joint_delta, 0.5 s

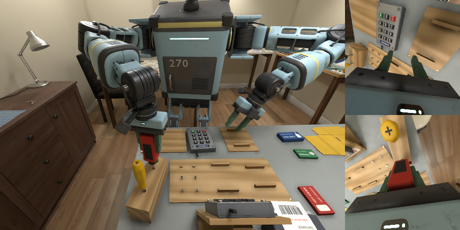R joints 115 14 -111 72 104 -75 -120, 559 -78 167, -1 1 -100, -9 -100 -1, 42. L joints 114 72 -126 136 76 -41 77, 325 215 104, 12 -46 -88, -20 86 -47, 50. Torso joints 476. Base. Camera 901 62 510, -83 -16 -53, -17 98 -3

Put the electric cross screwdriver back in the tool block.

R495501500503495505502490 L499500500500500500500500
